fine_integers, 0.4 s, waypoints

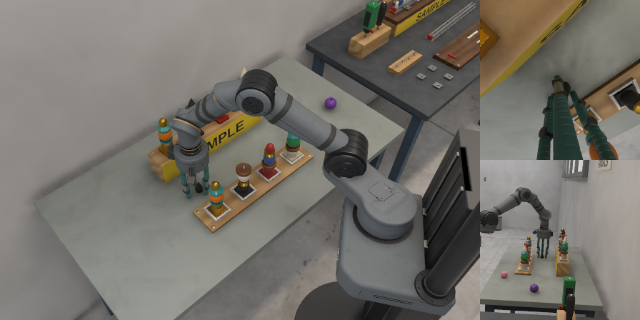R 606 -106 866, 0 0 -100, -53 -85 0, 46. Base. Camera 276 708 2027, 14 -63 -76, -98 -22 0
60556,-10607,86616,-30162,8721,25,4608,0,0,0

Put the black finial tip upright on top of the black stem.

60589,-10660,86467,-30168,8707,19,2607,4,1,0
